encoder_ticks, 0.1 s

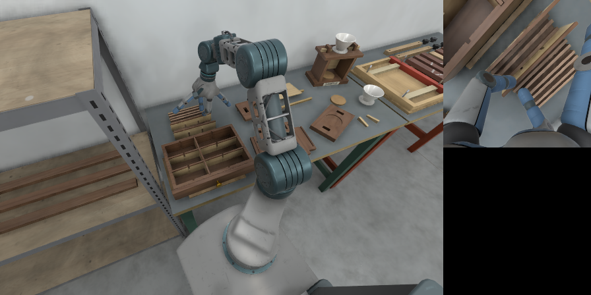R joints 58 -49 36 81 -24 61 20, 603 -127 938, 2 19 -98, 99 -12 0, 12, tips 0 -15 157, 124 0 138, 0 15 157, -124 0 138. Torso joints 586. Base. Head -30 54. Camera 3 126 1548, 51 -29 -81, -50 -86 0
2703,1491,2456,2970,1775,2746,2273,12,0,-15,157,124,0,138,0,15,157,-124,0,138,586,0,0,2048,1705,2663

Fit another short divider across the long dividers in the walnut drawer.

2707,1484,2457,2978,1784,2734,2270,12,0,-15,158,123,0,139,0,15,158,-124,0,138,586,0,0,2048,1705,2663
